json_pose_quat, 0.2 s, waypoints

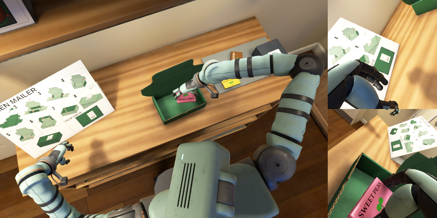R 458 -114 925, -1 0 -100, 25 97 -1, 80, tips 13 -8 104, 18 85 105, 3 85 105. L 374 421 961, 0 0 -100, -91 42 0, 31, tips 13 -17 104, 18 -61 105, 3 -61 105. Base. Camera 132 82 1826, 32 -9 -94, -34 -94 -3
{"right": {"position": [0.458, -0.114, 0.925], "rotation": [0.004, -0.128, -0.992, 0.003], "gripper": 0.080, "thumb": [0.013, -0.008, 0.104], "index": [0.018, 0.085, 0.105], "middle": [0.003, 0.085, 0.105]}, "left": {"position": [0.374, 0.421, 0.961], "rotation": [0.000, 0.537, -0.844, 0.000], "gripper": 0.031, "thumb": [0.013, -0.017, 0.104], "index": [0.018, -0.061, 0.105], "middle": [0.003, -0.061, 0.105]}, "base": [0.000, 0.000, 0.000]}

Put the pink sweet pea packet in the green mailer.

{"right": {"position": [0.459, -0.087, 0.921], "rotation": [0.002, -0.110, -0.994, 0.000], "gripper": 0.065, "thumb": [0.013, 0.008, 0.107], "index": [0.017, 0.074, 0.107], "middle": [0.003, 0.078, 0.105]}, "left": {"position": [0.373, 0.421, 0.961], "index": [0.018, -0.060, 0.105]}}
